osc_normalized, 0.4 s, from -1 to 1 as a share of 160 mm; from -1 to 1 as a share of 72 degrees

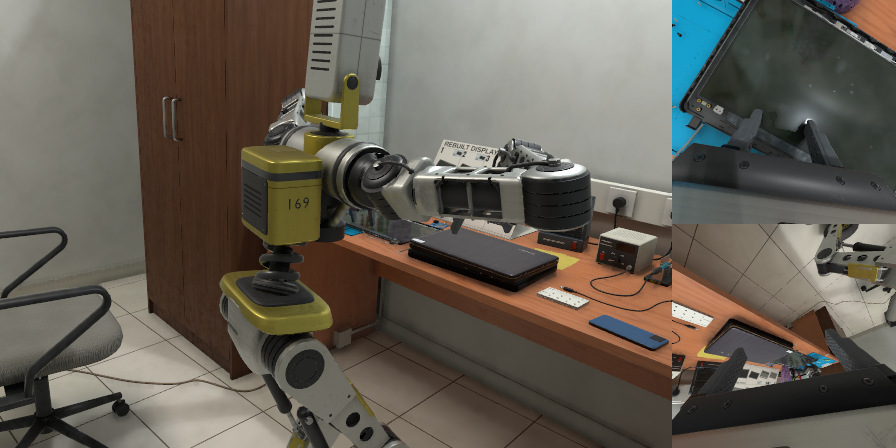R 327 -166 976, 17 55 -82, -96 30 0, 110. L 486 544 777, 38 25 -89, 51 -86 -2, 60. Base. Camera -523 -1016 1320, 48 83 -29, 87 -49 4

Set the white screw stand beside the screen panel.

[0.000, 0.000, 0.000, 0.000, 0.000, 0.000, -1.00, 0.005, -0.004, 0.302, 0.000, 0.000, 0.000, -0.09, 0.000, 0.000, 0.000]
